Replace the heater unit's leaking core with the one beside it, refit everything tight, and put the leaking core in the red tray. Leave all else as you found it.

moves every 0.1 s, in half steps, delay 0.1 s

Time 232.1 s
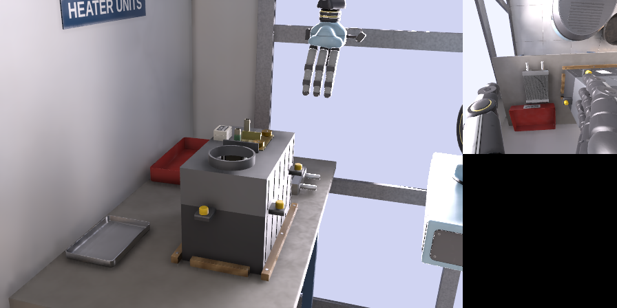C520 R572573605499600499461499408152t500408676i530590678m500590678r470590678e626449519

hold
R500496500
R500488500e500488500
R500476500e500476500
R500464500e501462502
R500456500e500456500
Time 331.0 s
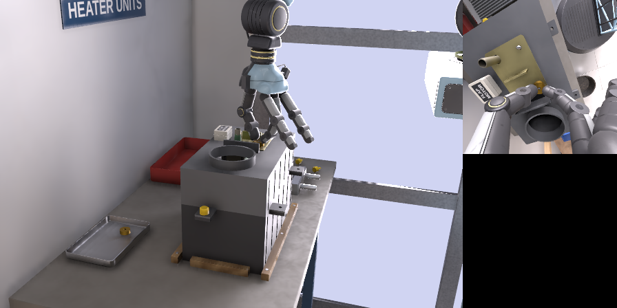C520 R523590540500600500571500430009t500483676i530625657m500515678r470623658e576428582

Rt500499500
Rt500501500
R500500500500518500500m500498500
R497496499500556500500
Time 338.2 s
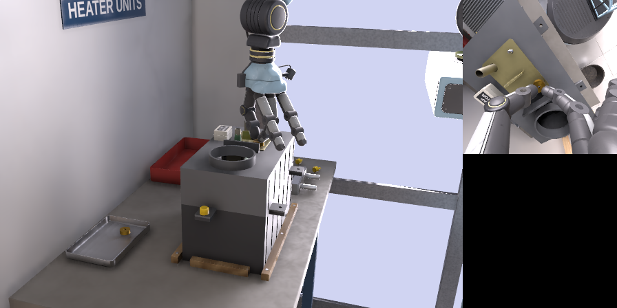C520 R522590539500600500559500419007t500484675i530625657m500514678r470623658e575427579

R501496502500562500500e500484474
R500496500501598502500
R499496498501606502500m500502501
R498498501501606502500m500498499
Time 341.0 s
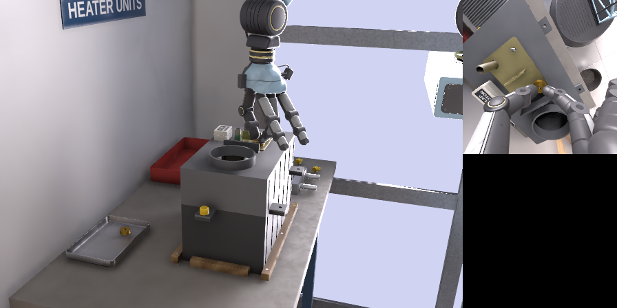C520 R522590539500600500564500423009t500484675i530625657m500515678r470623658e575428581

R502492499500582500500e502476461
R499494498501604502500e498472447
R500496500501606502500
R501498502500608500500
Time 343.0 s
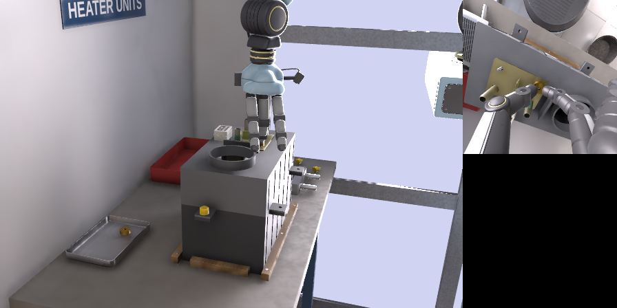C520 R523591539500600500519500402008t500483676i530625657m500514677r470623658e574424573

R498500501500398500500
R498496501500448500500
R498492501500526500500m500500501
R500492500500584500500
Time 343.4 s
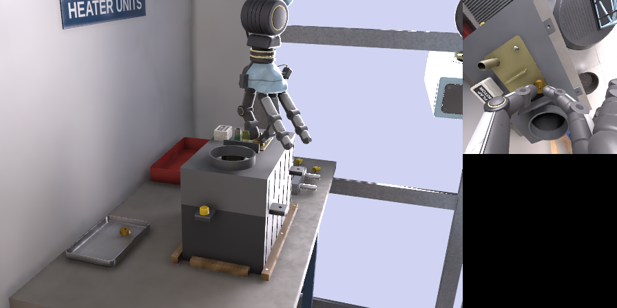C520 R523590539500600500562500422009t500483676i530625657m500515678r470623658e576428583

R499494498500604500500
R501498502500606500500
R499498503501606502500m500500499
R500498500501608502500
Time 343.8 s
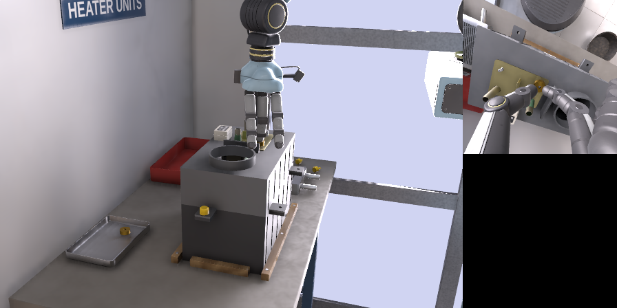C520 R522589540500600500495500400009t500483676i530625657m500515679r470623658e575423573

R499498498500610500500
R501500502498614501500
R501502502500614500500e495488450
R503504501501614502500
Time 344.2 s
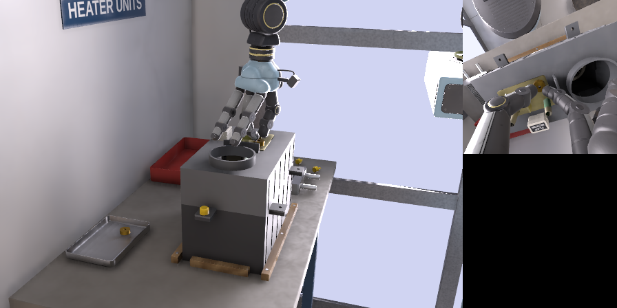C520 R522589540500600500426500433008t500483676i530625657m500515678r470623658e574419561

R500506500501592502500
R500510500500512500500
R500512500499428498500
R503510501499384498500
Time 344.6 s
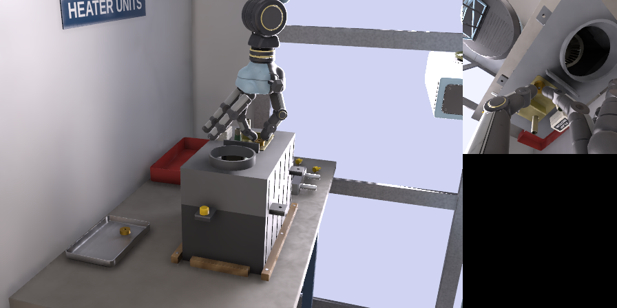C520 R522590539500600500407500464008t500483676i530625657m500514677r470623658e573418553

R504510499502378499500m500501502
R504510499502382499500
R502510499501384497500m500502503e498526565
R503510503501386497500t500501500e498530572
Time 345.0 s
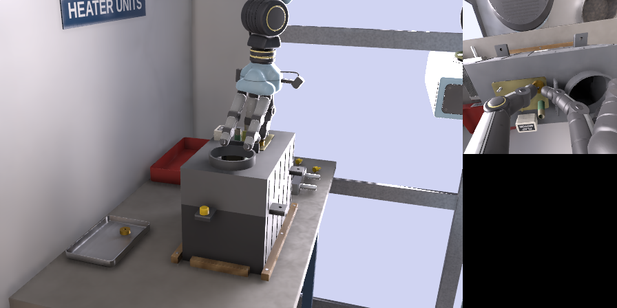C520 R522590539499600500462500407006t500483676i530625657m500512676r470623658e574421564

R501510504501388497500m500504504
R501510504501392497500m500504504
R501508502502396499500m500505504
R500504504502398499500
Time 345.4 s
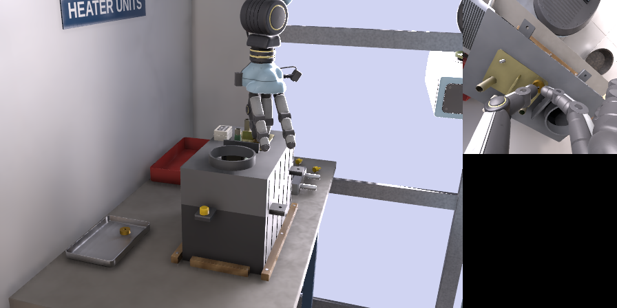C520 R522590539500600500536500407005t500484676i530625657m500512677r470623658e575426577

R499500503502448499500m500506503
R499498503500526500500m500506503
R500496500501584502500m500506502
R500496500501602502500
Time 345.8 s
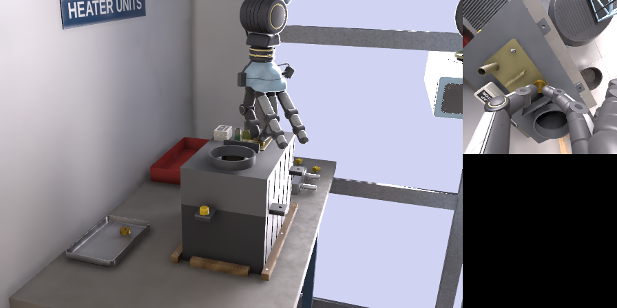C520 R523589539501600500549499413008t500484676i530625657m500515679r470623658e576427582

R500498500501606502500m500501500e496476448
R499498503500608500500m500497498
R501498502500608500500m500496498
R500498500501610502500
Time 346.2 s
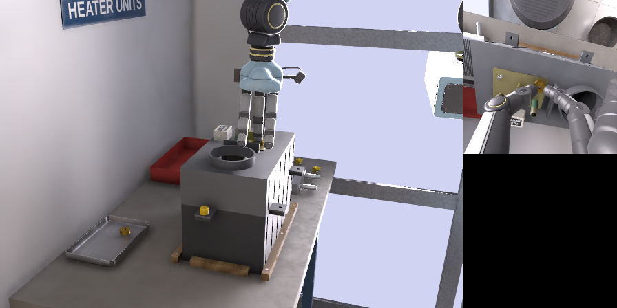C520 R522589540500600500476500403010t500484676i530625657m500517679r470623658e575422571

R500500500501612502500
R500500500499614503500
R501504502498616501500
R501508502500594500500
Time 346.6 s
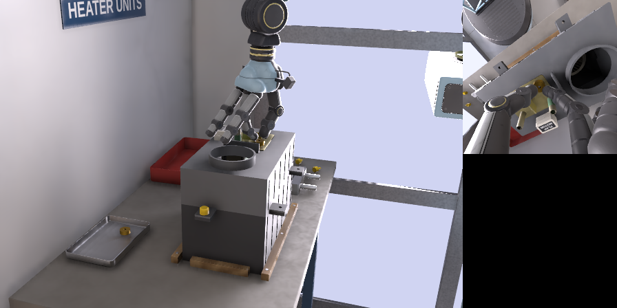C520 R522589540500600500414500449008t500484676i530625657m500515678r470623658e574419559

R500512500500510500500
R500512500500426500500
R503512501501384497500
R504510500501378497500
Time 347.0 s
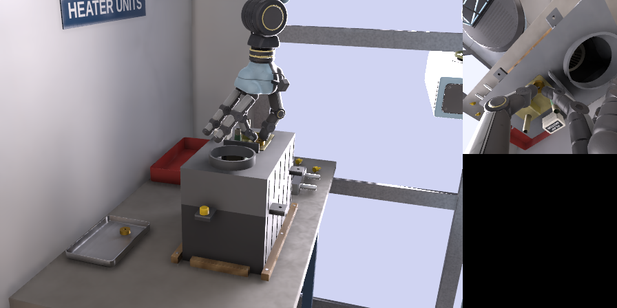C520 R522590540499600500416499446006t500484676i530625657m500513677r470623658e573419556

R504510499501382497500m500502502e500526565
R504510500501384497500e499528567
R503510501501386497500
R503510501501388497500m500503503
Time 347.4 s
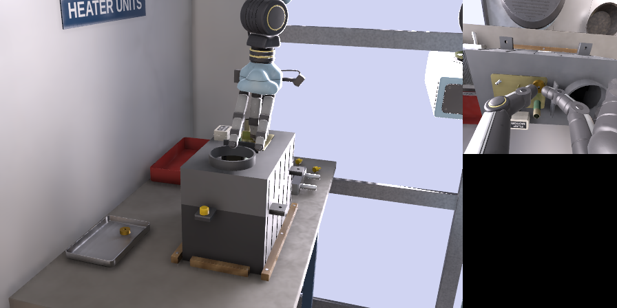C520 R522590539500600500481500402006t500484676i530625657m500513677r470623658e574422568

R503510503501392497500m500504503
R503506503502396499500
R501502504502398499500m500505504e505528556
R501502502502422499500m500505504
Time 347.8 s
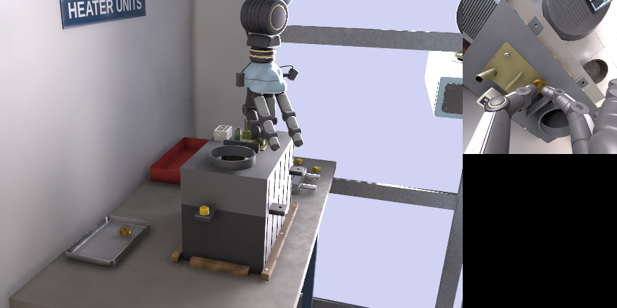C520 R522590539500600500552500414006t500484676i530625657m500513677r470623658e575427579

R500502504500460500500
hold
Rm500505502
R501506502
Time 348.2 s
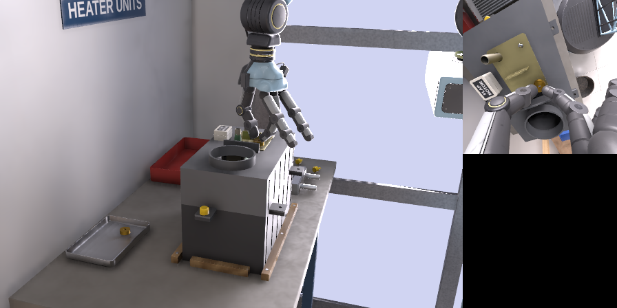C520 R522589539500600500571500430007t500484676i530625657m500514679r470623658e576429585

R501504502500508500500
R501502502500542500500
R500498500501580502500
R499496498501600502500
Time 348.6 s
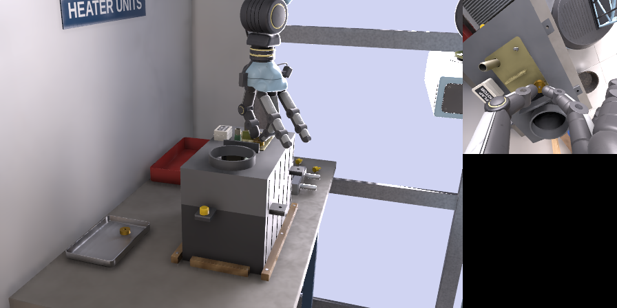C520 R523589540500600499557499418008t500484676i530625657m500515679r470623658e576429584

R499496498501604502500
R499498503500606500500m500499499
R501498502500608500500m500497498
R500498500500610500500m500497498
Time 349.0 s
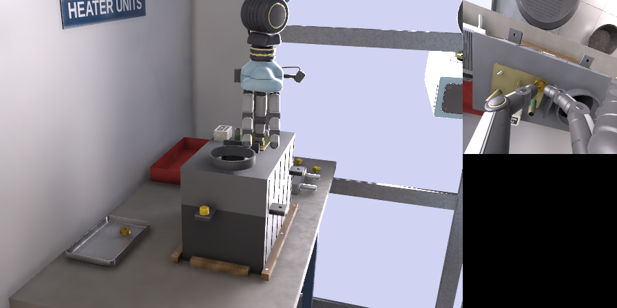C520 R522589539500600500486500401010t500484676i530625657m500517680r470623658e576423572

R500500500500612500500m500498499
R499500503501614502500
R501502502501614502500e495488448
R502506499500612500500
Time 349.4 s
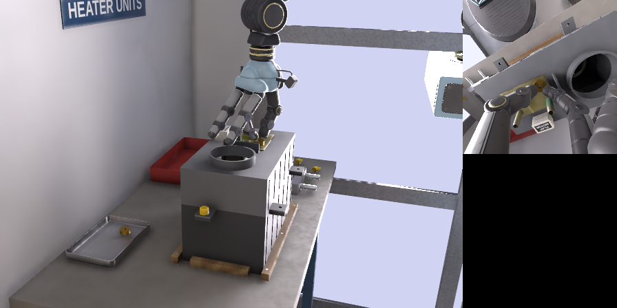C520 R522589540500600500419500441008t500484676i530625657m500515678r470623658e574419560

R501510502500556500500
R498512501500464500500
R500512500500398500500
R503510501499378498500
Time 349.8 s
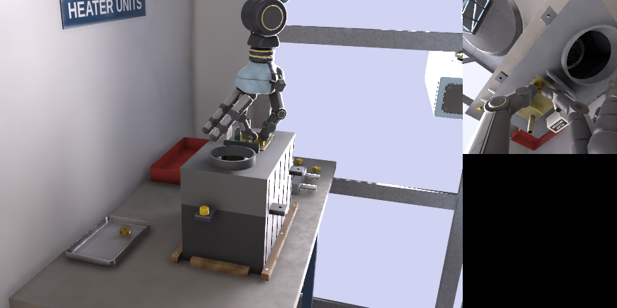C520 R522590539500600500411500454006t500484676i530625657m500513677r470623658e573419555

R504510500501380497500m500503502
R504510500501384497500
R503510501501386497500m500503503
R503510501501388497500t500499500m500504503
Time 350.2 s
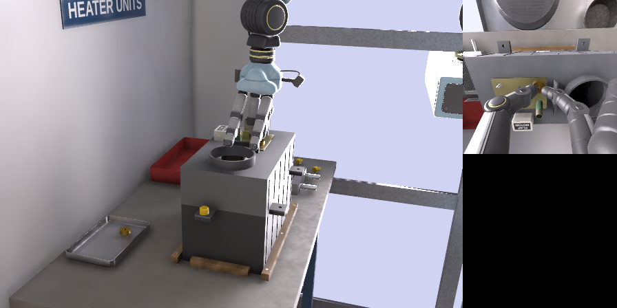C520 R522590539500600500472500404006t500484676i530625657m500513676r470623658e574422567

R501510502502390499500e500532560
R501508502502392499500
R501504504502396499500m500505504
R500500504502416499500m500506504
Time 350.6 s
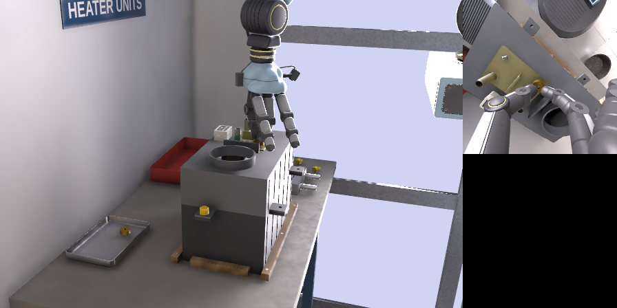C520 R522590539500600500544500410007t500483676i530625657m500513677r470623658e575427579

R499498503500486500500
R501496502500558500500m500505503
R500496500501598502500m500505502
R499496498501606502500m500501500
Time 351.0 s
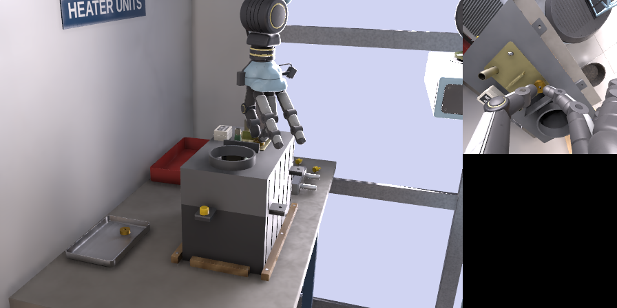C520 R523589540500600500541500409011t500483676i530625657m500517680r470623658e576427581

R500498500501606502500m500497498e495476448
R501498502500608500500
R500498500498610501500
R500498500498612501500m500499499
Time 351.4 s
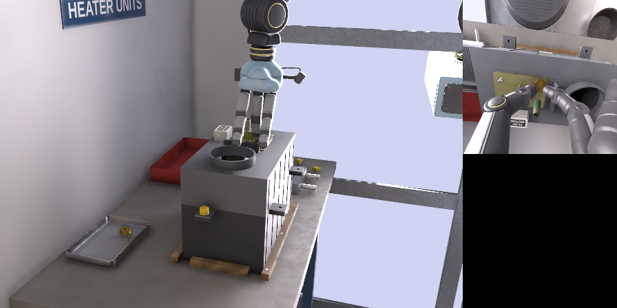C520 R522589540500600500467500406009t500483676i530625657m500515679r470623658e575422570

R500500500501612502500
R501504502500614500500
R500508500500614500500
R501510502500556500500
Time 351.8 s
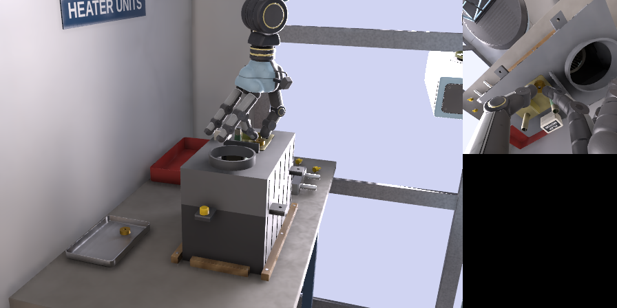C520 R522589540500600500409500458009t500483676i530625657m500515678r470623658e574418558

R500510500500464500500
R502512499500398500500
R502510499502378499500
R504510499501380497500m500502502
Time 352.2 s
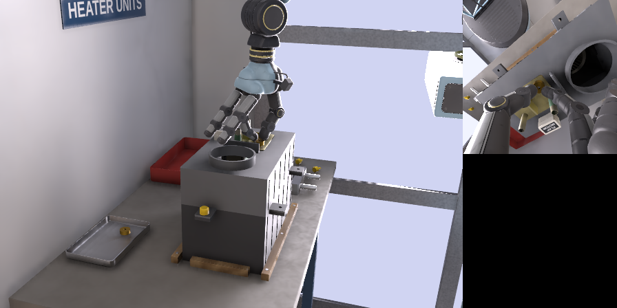C520 R522590540499600500422499437007t500483676i530625657m500513676r470623658e573419558

R503510501501384497500t500501500m500503503e499528567
R503510503501386497500e501530568
R503510503501388497500e500530565
R503510501501390497500m500504504e498532561
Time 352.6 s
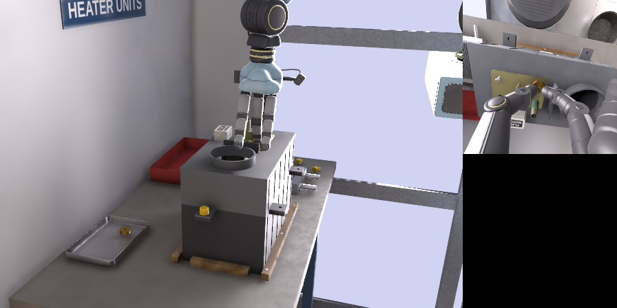C520 R522590539500600500491500400006t500483676i530625657m500513676r470623658e575423570

R501508502502394499500m500505504e499530558
R501504504500396500500e504528554
R500502504502416499500m500506504
R499498503502486499500m500506503
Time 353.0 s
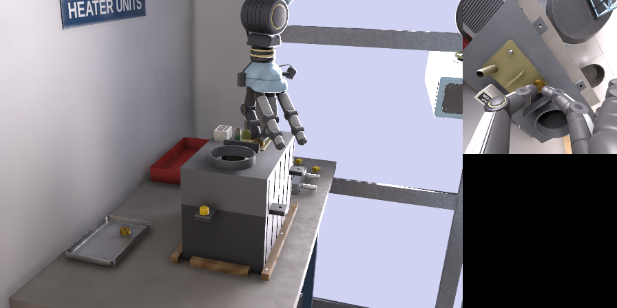C520 R523589539500600499559499419006t500484676i530625657m500513678r470623658e576428582

R500496500500558500500m500506503
R499496498501598502500e499474453
R500496500501606502500m500502500
R501498502500606500500m500497498
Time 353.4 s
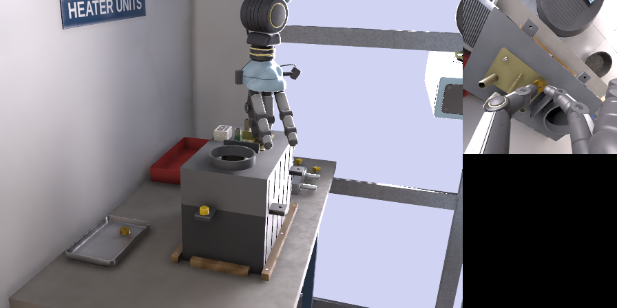C520 R522589539500600500523500403012t500484676i530625657m500518681r470623658e576426579

R501498502500608500500
R500500500500610500500m500497498
R498500501501612502500
R500500500501612502500
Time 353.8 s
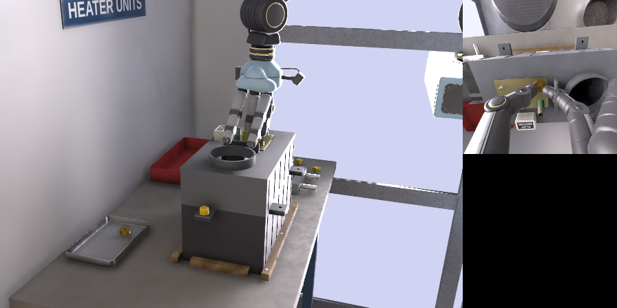C520 R522589539501600500449500414008t500484676i530625657m500515678r470623658e575421567

R501502502501614502500
R501506502498614501500
R501510502500556500500
R500512500500464500500
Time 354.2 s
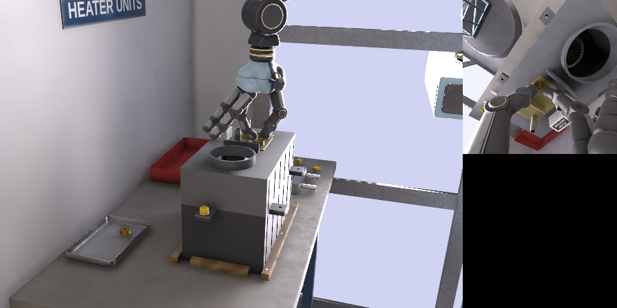C520 R522590540500600500403500475007t500484676i530625657m500514678r470623658e574418555

R502512499502398499500m500501501
R504510499501378497500
R504510499501380497500t500499500m500502502e499524567
R503510501501384497500
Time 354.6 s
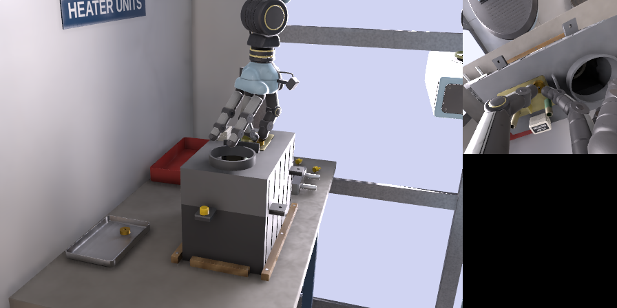C520 R522590539500600500437500422006t500484676i530625657m500513676r470623658e574420561

R503510503499386498500m500504503
R503510501501388497500
R503510501501390497500m500504504
R501508502502392499500
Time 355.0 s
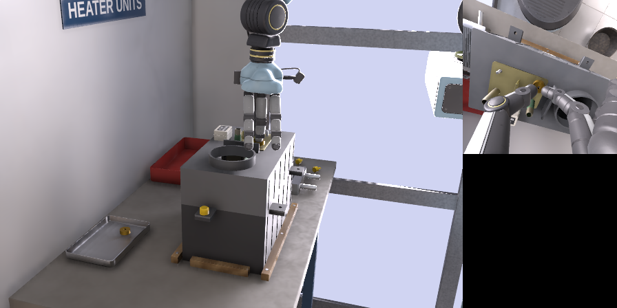C520 R522590539500600500509500400006t500483676i530625657m500513676r470623658e575424574

R501504504502396499500m500506504e505530561
R500502504502416499500
R499498503500486500500
R500496500500558500500
